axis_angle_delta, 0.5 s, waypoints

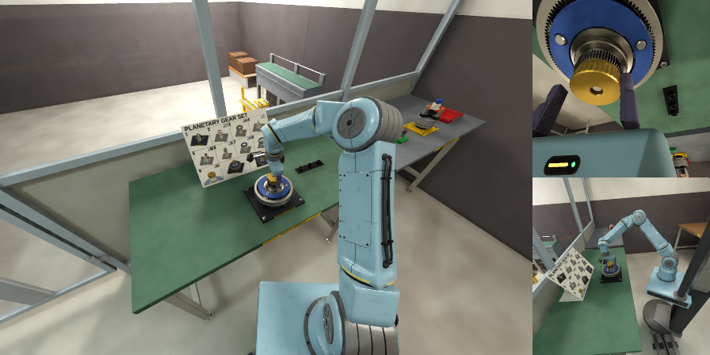R 567 175 139, 0 0 -100, 96 28 0, 72. Base. Head 2 46. Camera 21 187 672, 70 2 -72, 3 -100 0

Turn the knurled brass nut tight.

position: -1.2 -0.6 4.3; rotation: 0.00 0.00 -1.00 1.5; gripper: 7.2
base: 0.0 0.0 0.0
